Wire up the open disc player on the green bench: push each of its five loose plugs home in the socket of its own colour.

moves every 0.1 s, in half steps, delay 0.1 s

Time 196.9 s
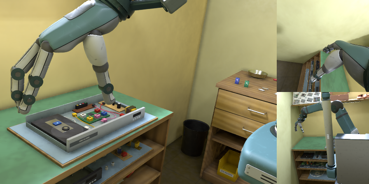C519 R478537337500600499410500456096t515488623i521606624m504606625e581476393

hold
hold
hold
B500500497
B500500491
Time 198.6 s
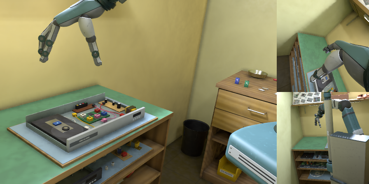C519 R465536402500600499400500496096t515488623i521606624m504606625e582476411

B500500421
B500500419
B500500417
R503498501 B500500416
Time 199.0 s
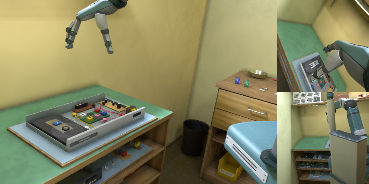C519 R470536441500600499402500520096t515488623i521606624m504606625e585476421

B500500417
B500500418
B500500419
B500500421
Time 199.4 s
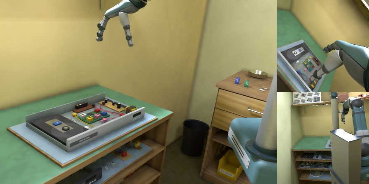C519 R486536479500600499410500544096t515488623i521606624m504606625e592476431

B500500424
B500500427
R500500500 B500500431
B500500435
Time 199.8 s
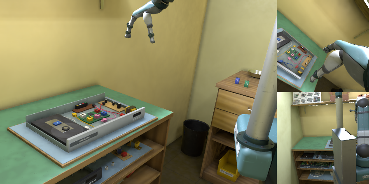C519 R508536509500600499423500563096t515488623i521606624m504606625e600476438

B500500440
B500500445
B500500451
B500500457
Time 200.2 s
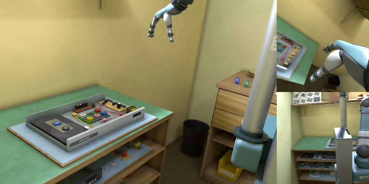C519 R529536529499600499435500576096t515488623i521606624m504606625e608476442

R500500500 B500500463
R499500498 B500500470
B500500477
B500500484
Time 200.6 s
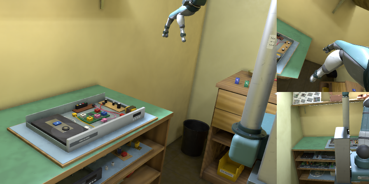C519 R543536538499600499444500583096t515488623i521606624m504606625e613476444

R497500499 B500500491
B502500499
R500498500 B507500507
B514500516
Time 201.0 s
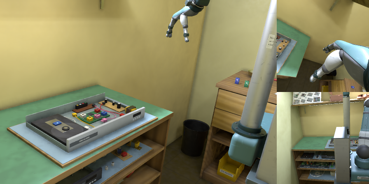C519 R546536540499600500445500584096t515488623i521606624m504606625e614476445

B523500524
R500502500 B531501532
B538501539
B545502545
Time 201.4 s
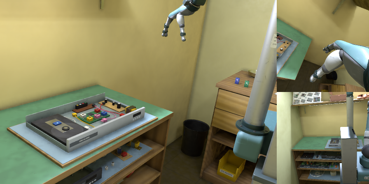C519 R541536542499600499439500579096t515488623i521606624m504606625e617476451

B551502551
B556503556
R498500501 B560503561
B564504565
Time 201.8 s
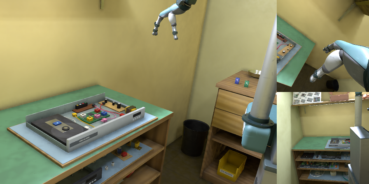C519 R531536546499600499427500568096t515488623i521606624m504606625e620476468

B567504567
B569505568
R500500500 B570505569
B570505569
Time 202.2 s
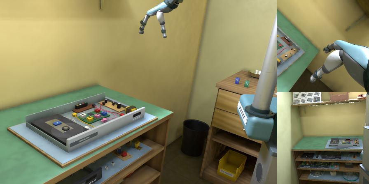C519 R518536548499600499414500551096t515488623i521606624m504606625e621476490

B569505567
B567504566
B564504562
B560504560
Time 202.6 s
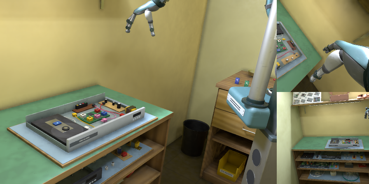C519 R504536549500600499405500532096t515488623i521606624m504606625e618476514

B555504555
B550503548
R500500500 B543502541
B537502535
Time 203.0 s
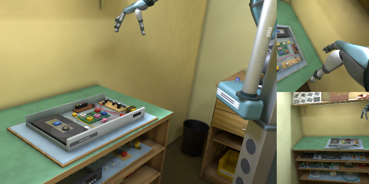C519 R494536547500600499401500516096t515488623i521606624m504606625e611476531

B529502529
B522501521
R502498499 B514501512
R503498501 B506501506
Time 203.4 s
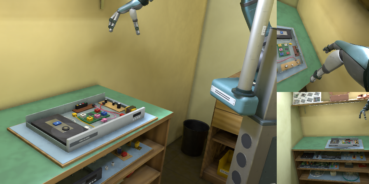C519 R488536545500600499400500508096t515488623i521606624m504606625e606476541

hold
hold
R500500500
hold
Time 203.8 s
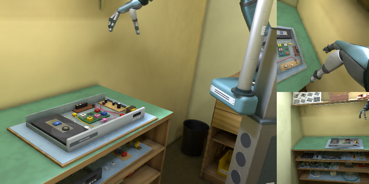C519 R488536546500600499400500508096t515488623i521606624m504606625e606476542

hold
hold
hold
hold
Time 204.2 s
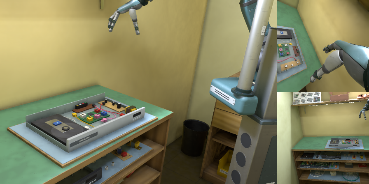C519 R488536545500600499400500507096t515488623i521606624m504606625e605476542

Rm500499500 B500500500
Ri498500500m500488501
Ri496500500m500457488
Ri495500500m501441464
Ri496500500m502454454
Rm502478463
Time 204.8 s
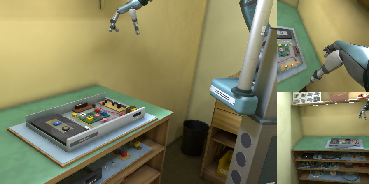C519 R488536545500600499400500507083t515488623i518606624m504566615e605476542

Rm501495483
Rm500498493
Rm500499495
R502506493502498499500t500510501i500485501
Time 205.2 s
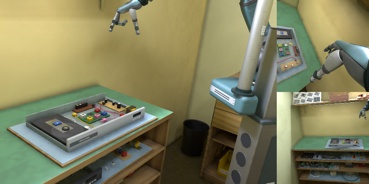C519 R488536545500600499400500507072t515488623i516605624m506544578e605476542

R501518478503492497500t500512501i500483501
R500534464504488494500t500513501i500485501
R498554452506484492500t500512500i500487500
R494566445505482490500t500513500i500487500
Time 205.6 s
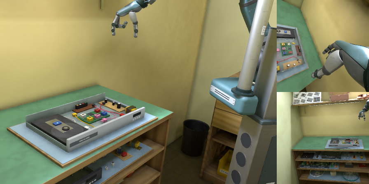C519 R488540541502600501400502502052t515499624i516589625m506543574e604477541

R489574443505480490500t500513500i500488500
R488576445506480492500t500512500i500488500
R488578447506482494500t500511500i500489500
R489576449504484494500t500509500i500495500
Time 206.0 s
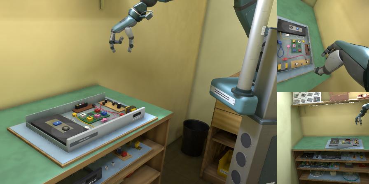C519 R487556530509599506401510488031t515513624i516575625m506543574e597482537

R490574453504486494500t500509500i500495500
R493564460504488494500t500501499i500496499
R495546472503490497500t501512497i502484496m500500498
R496528482501494497500t500502500i500498500m500501500
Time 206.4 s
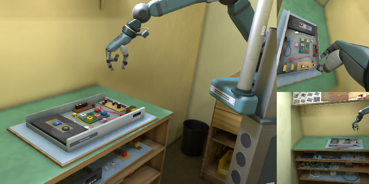C519 R485572520513599511404515477017t515523624i516568625m506543574e589488533

Rt501515497i501488497m500500499
Rt499498501i498508502m500500501
Rm500500501
Rt499494502
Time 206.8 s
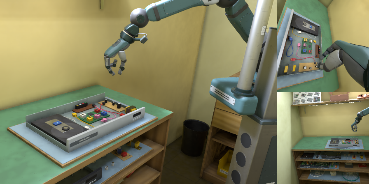C519 R484576518514598512405517475003t516533622i516558623m506544573e586490532

R503508497499502503500t500498501i500503501
R506522492496506506500
R510538486492510509500
R512556479489514510500
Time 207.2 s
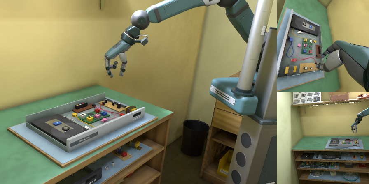C519 R485578517512599510404514476013t515527624i516566626m506544574e587490532

R515566476486518513500
R514572474484518514500
R515570476484518514500
R515568476483516512500
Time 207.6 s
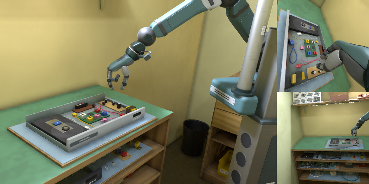C519 R487592512504600499401504487013t515527624i516566626m506544574e586490531

R514560478485514511500
R511544483488510508500
R507526489493506504500
R502510495
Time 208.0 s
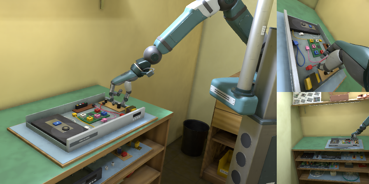C519 R490605507495599488400495498013t515527624i516566626m506544574e584493529

hold
hold
R504502501491512499500
R507506502482524496500
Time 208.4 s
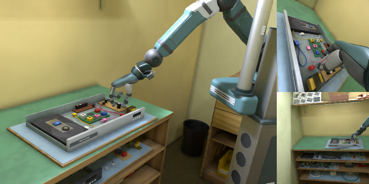C519 R490606506494599486400494499013t515527624i516566626m506544574e583494528

R509506501477526495500
R508506499477526495500
R510508499479526494500
R511508501479526494500
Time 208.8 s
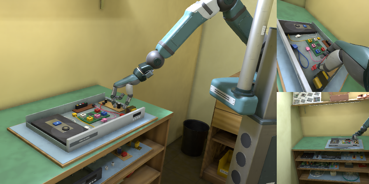C519 R492607505494596472402499518013t515527624i516566626m506544574e583494529

R511508501479526494500
R511508501479526494500
R510514499479526494500
R508518499480524496500
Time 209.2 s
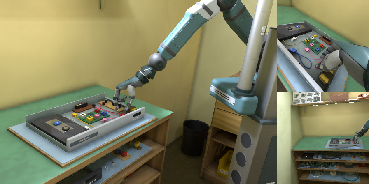C519 R494609505491591459407508537013t515527624i516566626m506544574e583494529

R506522500489516498500
R503522501
R500514500500500500500
R500504500500500500500
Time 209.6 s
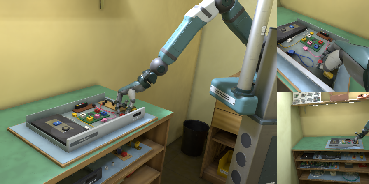C519 R495614504488586451413514546013t515527624i516566626m506544574e581496528

Ri499500500
hold
hold
hold
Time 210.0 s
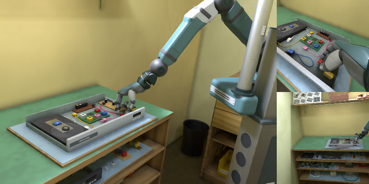C519 R495614504488586451413514547013t515527624i515566626m506544574e581496528

Rt500505500i501494500
hold
Ri501493500
Rt500504500i500493500
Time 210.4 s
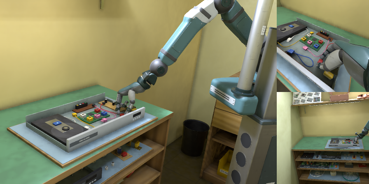C519 R495614504488586451413514547008t515530624i516563626m506544574e581496528

Rt500499500i500493500
hold
Rt500506499i501493498m500500499
Rt500510498i501491497m500500497
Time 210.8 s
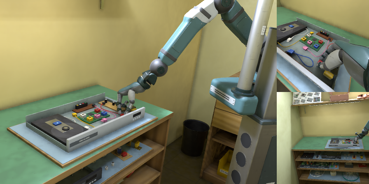C519 R495614504488586451413514547006t515530625i516557627m506544574e581496528

hold
R497502492494504506500t500510498m500500497
R494502487489508512500i501494498m500500497
R490504484487508513500m500500497
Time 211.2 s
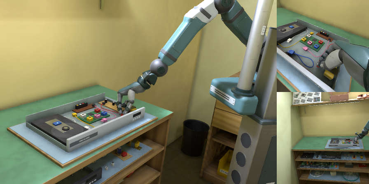C519 R495614504485585450413513547000t515535624i516553625m506544571e581496528

R490506484487508511500t500506498i501494498m500500497
R494506489492506507500m500500497
Rm500500497
hold
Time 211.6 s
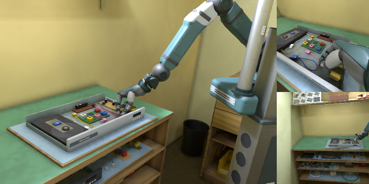C519 R493614501476580444415511551000t515536624i516553625m506544568e580498527

hold
R500500500t501506499m500501498
hold
hold
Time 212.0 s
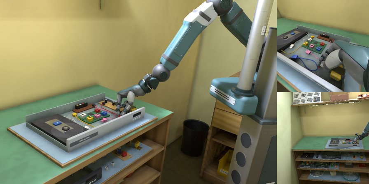C519 R493614501476579444415510551000t515536624i516553625m506544565e580498527

hold
R500500500
hold
hold
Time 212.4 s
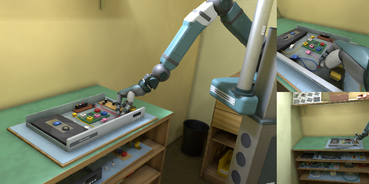C519 R493614501476579444415510551000t515536624i516553625m506545564e580498527

hold
Ri501494498
Rt500502499i500499499m500499503
Rt500496500i499507500m500499504
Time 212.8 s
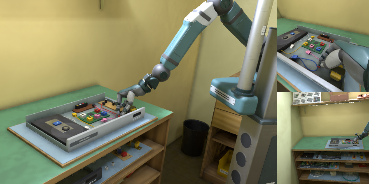C519 R493613501476579444415510551000t515536624i516553625m506545564e580498527

Rt500493500i499512500m500500506
Rt500492500i499512500m500500503
Rt500492500i499508500m500500502
Rt500496500m500500502
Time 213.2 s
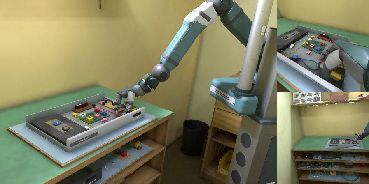C519 R493614501476579444415510551010t515530624i516564625m506544570e580498527

Rt500499500
Rm500500502
Rt500501500m500500502
Ri500499500
Rm500500502
hold
R500496500m500499501
R500480500503496501500t500504499i500496499m500499499
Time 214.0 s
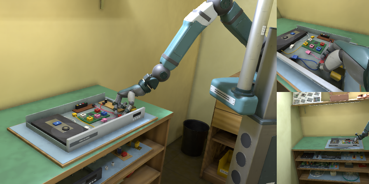C519 R493614501476579444415510551012t515528624i515565625m506544574e580498527

R500468500507492502500t500500501i500501500m500500501
R497470499515484501500t500504499i500497499m500500499
R497480499523478500500t501505499i501496499m500500497
R497486497526474502500t500501500i500501500m500500501
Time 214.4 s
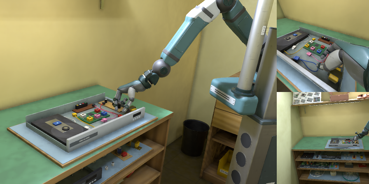C519 R492609501479583448412506546010t515529624i515564625m507544574e582495527

R497490497524474502500t500502500i500499500m500500501
R497492497524474502500t500503500i500498500m500500498
R497494497524474502500t500497501i500502501m500500501
R497494497524474502500
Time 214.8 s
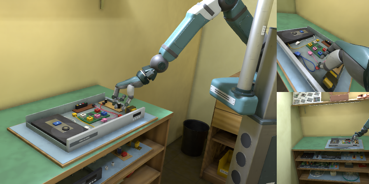C519 R492607501486591461404498529005t515533624i516562624m507543573e584494527

R497494499524474502500i499503501
R499496498524474502500
R499496496524472502500
R497494497524472502500
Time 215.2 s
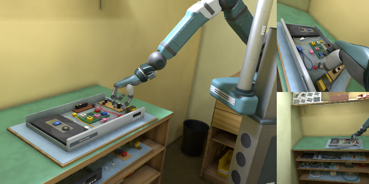C519 R492606501491597477401492508010t515529625i515565626m507543574e584493527

R499494498524474502500
R499496498524474502500
R499496496524472502500
R499496496522472503500
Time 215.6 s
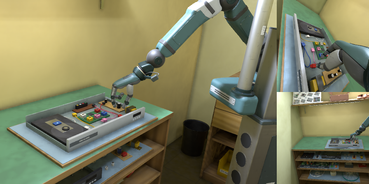C519 R491605501492599493402491485010t515529625i515565626m507543574e584493526

R501496496522472503500
R501496497522472503500
R499496498520476502500
R499498498511486501500
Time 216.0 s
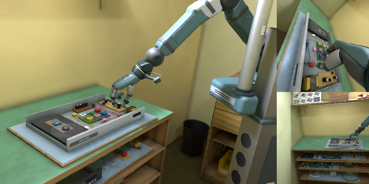C519 R491604501489599509407493463010t515529625i515565626m507543574e584493525

hold
hold
R501500502503498501500
R504508499508490504500
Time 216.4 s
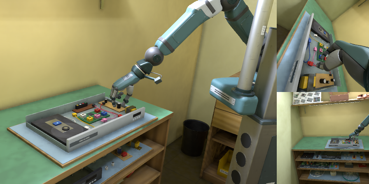C519 R491604501488598513410495457010t515529625i515565626m507543574e584493525

R508514497515480506500
R508518497519476506500
R508518497519476506500
R508522497517476507500
